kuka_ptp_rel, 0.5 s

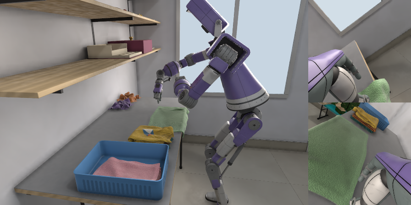R joints 90 51 -91 77 118 -53 -77, 498 -208 65, 0 0 -100, 7 100 0, 24, tips 15 20 124, 15 74 125, 7 43 75, -10 40 66. L joints 59 2 -73 97 41 -68 -10, 303 -208 62, 0 0 -100, -3 100 0, 24, tips 15 -20 124, 15 -74 125, 6 -43 74, -10 -41 66. Torso joints 454. Base. Camera 184 1309 569, 22 -92 -32, -98 -22 -3

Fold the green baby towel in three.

R: PTP_REL {A1 -6.91, A2 -1.80, A3 3.75, A4 -7.62, A5 4.89, A6 -1.60, A7 -11.82}
R: GRIP(24.4)
L: PTP_REL {A1 -0.72, A2 -2.60, A3 -2.60, A4 -6.80, A5 -1.73, A6 1.46, A7 -1.79}
L: GRIP(23.7)
